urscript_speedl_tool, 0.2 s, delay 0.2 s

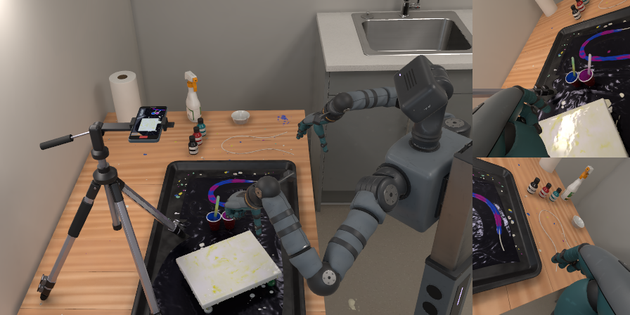R 216 1080 1549, 0 100 0, -67 0 74, 96, tips 15 -12 123, 21 106 124, 4 106 125, -13 107 122, -28 104 102. L -19 1058 1137, -1 100 2, 66 2 -75, 61, tips 15 7 124, 15 -94 125, 6 -44 74, -10 -40 66, -21 -39 60. Camera 1273, -3 59 81, 100 4 0

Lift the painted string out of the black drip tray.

speedl(in_tool([-0.171, -0.099, -0.003, 0.00, 0.00, 0.00]), a=5) # right
rq_move(0) # right
set_thumb([0.000, 0.000, 0.000]) # right
set_index([0.000, 0.000, 0.000]) # right
set_middle([0.000, 0.000, 0.000]) # right
set_ring([0.000, 0.000, 0.000]) # right
set_little([0.000, 0.000, 0.000]) # right
speedl(in_tool([0.158, -0.112, 0.040, 0.51, 0.06, 0.28]), a=5) # left
rq_move(162) # left
set_thumb([0.001, -0.038, -0.059]) # left
set_index([0.005, 0.039, -0.028]) # left
set_middle([0.000, 0.000, 0.000]) # left
set_ring([0.000, 0.000, 0.000]) # left
set_little([0.000, 0.000, 0.000]) # left
